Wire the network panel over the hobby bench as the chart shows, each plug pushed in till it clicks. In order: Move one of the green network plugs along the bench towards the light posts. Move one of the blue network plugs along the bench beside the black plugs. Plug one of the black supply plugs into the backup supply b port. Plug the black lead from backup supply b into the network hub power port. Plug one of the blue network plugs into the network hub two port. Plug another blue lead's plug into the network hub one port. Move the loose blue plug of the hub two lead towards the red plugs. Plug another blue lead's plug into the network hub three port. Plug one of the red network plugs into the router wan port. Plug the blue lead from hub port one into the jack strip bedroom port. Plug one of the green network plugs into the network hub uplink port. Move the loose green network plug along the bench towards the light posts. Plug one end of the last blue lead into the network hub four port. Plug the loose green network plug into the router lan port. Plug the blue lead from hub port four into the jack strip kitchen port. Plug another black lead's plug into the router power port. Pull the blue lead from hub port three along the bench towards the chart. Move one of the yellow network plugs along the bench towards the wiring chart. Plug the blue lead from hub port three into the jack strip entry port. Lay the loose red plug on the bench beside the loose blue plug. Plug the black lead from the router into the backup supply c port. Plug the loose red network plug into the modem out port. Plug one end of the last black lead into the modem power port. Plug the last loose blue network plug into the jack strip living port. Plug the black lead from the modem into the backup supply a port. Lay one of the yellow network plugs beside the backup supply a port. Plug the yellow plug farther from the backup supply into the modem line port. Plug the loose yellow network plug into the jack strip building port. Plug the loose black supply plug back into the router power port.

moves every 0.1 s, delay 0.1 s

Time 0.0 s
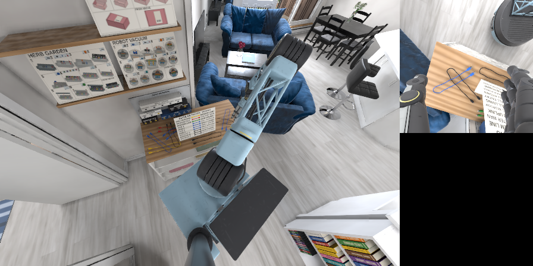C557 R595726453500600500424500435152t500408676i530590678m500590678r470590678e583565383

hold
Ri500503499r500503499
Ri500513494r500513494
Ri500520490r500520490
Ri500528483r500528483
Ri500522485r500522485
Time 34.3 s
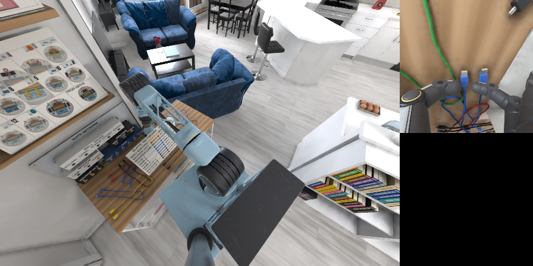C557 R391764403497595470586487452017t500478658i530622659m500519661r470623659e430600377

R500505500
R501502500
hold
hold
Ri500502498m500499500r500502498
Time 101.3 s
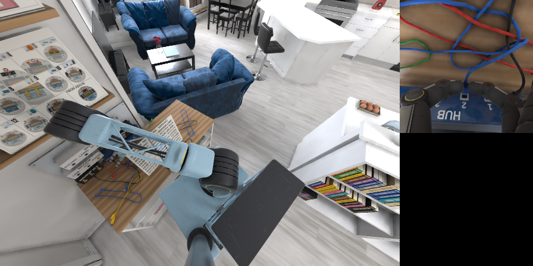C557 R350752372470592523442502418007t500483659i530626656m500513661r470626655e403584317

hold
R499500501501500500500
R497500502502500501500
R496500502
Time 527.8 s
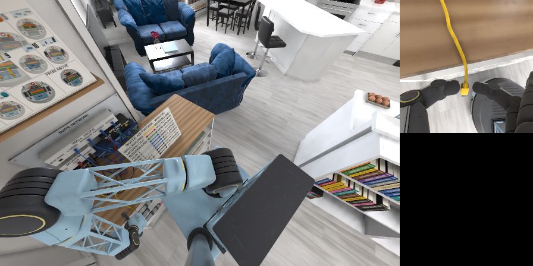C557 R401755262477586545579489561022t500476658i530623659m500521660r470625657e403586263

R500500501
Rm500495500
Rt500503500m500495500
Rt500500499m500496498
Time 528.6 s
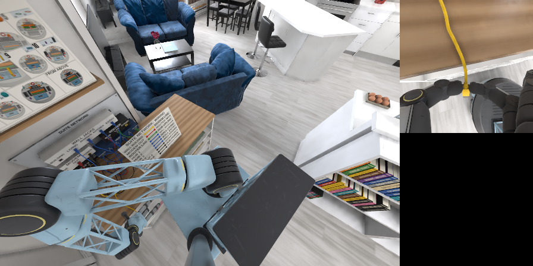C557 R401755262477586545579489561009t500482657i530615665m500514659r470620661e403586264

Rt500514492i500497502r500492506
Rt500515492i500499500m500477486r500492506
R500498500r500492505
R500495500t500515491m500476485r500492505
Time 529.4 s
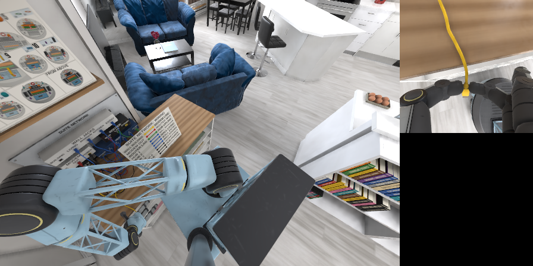C557 R401750262477586545579489561008t500483657i530602674m500514659r470602673e405580265

R500486501r500498501
hold
hold
hold
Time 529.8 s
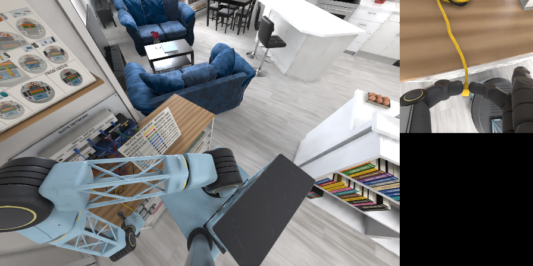C557 R401745262477586545579489561008t500483657i530602674m500514659r470600675e406576266

hold
R500497499498501499500
R499493499496503498500
R497485498492506495500
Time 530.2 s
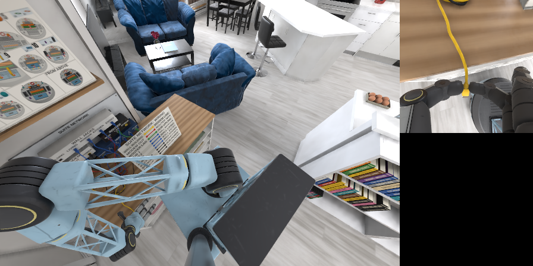C557 R401745262479587544579489560008t500483657i530602674m500514659r470599675e406574269

R496479497487509493500
R495475497484511493500e511467543
R494473496483512493500
R493472494483513493500
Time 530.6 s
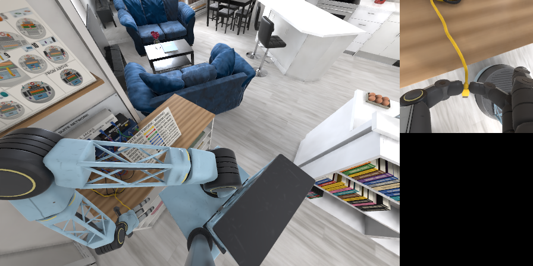C557 R399737260490594532585492552008t500483657i530602674m500514659r470599675e409565281

R493472495483513495500
R493472496483512496500
R493472495483511496500
R492471495483512497500e517490556
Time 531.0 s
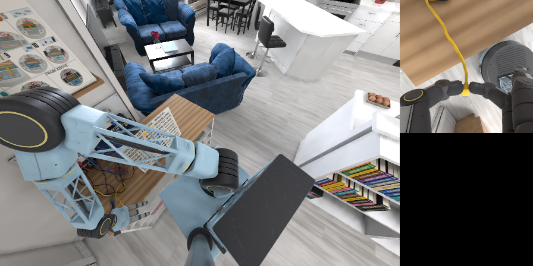C557 R396724257502600506594496535008t500483657i530602674m500514659r470599675e416554310

R491469495483513498500e520487547
R492468493482513499500e522486541
R492468493482512499500e522490543
R491468494483512500500e521498549
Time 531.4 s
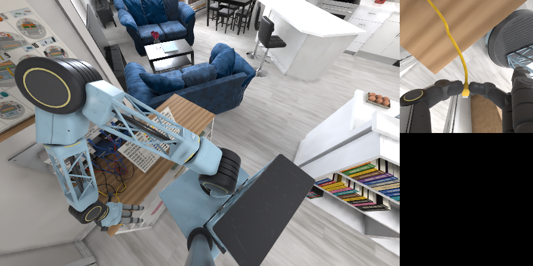C557 R393711254503598481599501517008t500483657i530602674m500514659r470599675e425548327

R490467494483512501500e522503553
R490464492483513502500e524505553
R490461491482513502500e526506552
R489457490481514503500e528507550
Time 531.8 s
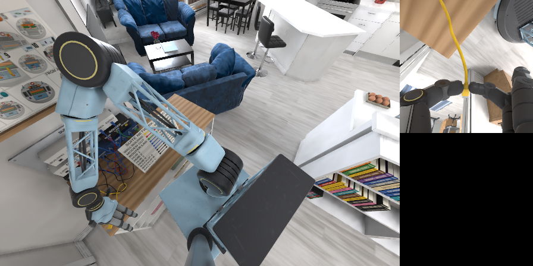C557 R388695250495591459600504497008t500483657i530602674m500514659r470599675e436548347

R488453489480515504500e529507548
R487450489480515505500e529505541
R487449488481514506500
R487449487482513507500
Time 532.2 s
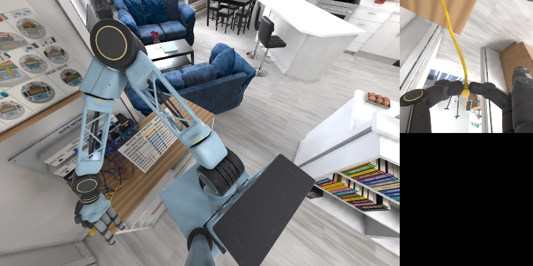C557 R382675245478576439596507474008t500483657i530602674m500514659r470599675e448548362

R488449486483513507500
R488448487484512508500
R488448486485512508500
R488448486485511508500
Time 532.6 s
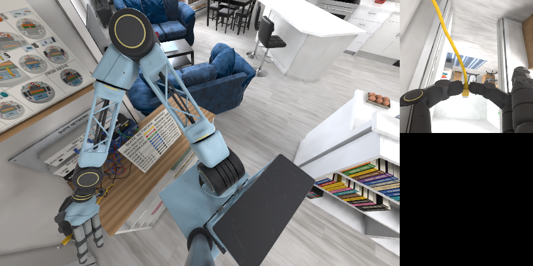C557 R377653240458557429589508455008t500483657i530602674m500514659r470599675e457543365

R488448485486510508500e512489498
R489448485488509508500e512486493
R490449485489509508500
R490451485490508508500
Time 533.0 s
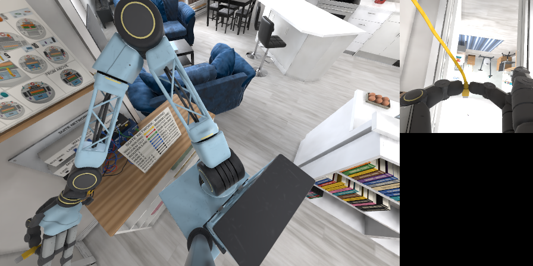C557 R371630233442539428580508440008t500483657i530602674m500514659r470599675e463535362

R491454486491507507500
R493461488493506506500e506487487
R495469489494504505500e503491489
R497478491496503504500e502492490
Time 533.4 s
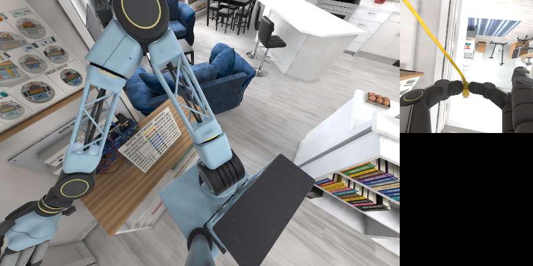C557 R367612229433525431573507432008t500482657i530602674m500514659r470599675e467530356

R499486493498502502500e502494492
R500493496499501501500e501497496
Re500499498
hold
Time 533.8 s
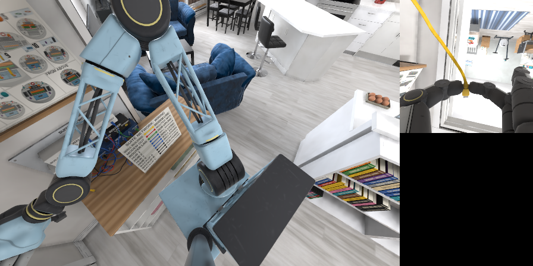C557 R366607227430521431571507430008t500482657i530602674m500514660r470599675e467528355

hold
hold
hold
hold
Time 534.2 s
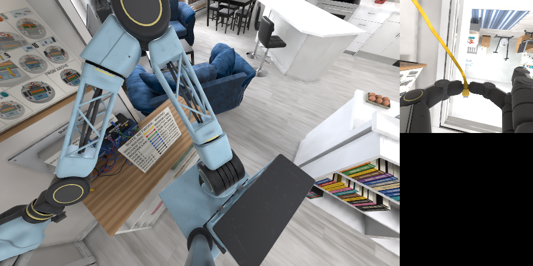C557 R366607227430521431571507430008t500482657i530602674m500514660r470599675e467528355

hold
hold
R502500503501500499500
R504501507502500498500
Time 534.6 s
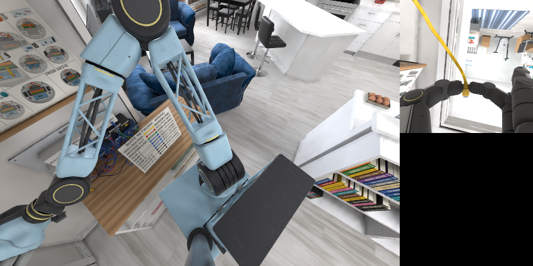C557 R366607227430521431571507430008t500482657i530602674m500514660r470599675e468528355

R506503514505501496500
R508504522507502494500
R510505530509502491500
R511507536510503489500
